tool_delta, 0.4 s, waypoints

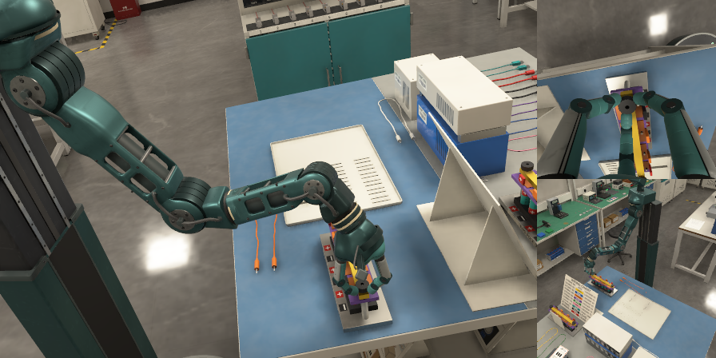R 54 760 688, 0 100 0, -82 0 57, 23, tips 0 -18 153, 17 10 153, -19 11 152. Base. Camera 880, -10 57 82, 98 18 0

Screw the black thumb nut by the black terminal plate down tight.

R500500500499500595482t500526483i465480473m533481476 B500500500
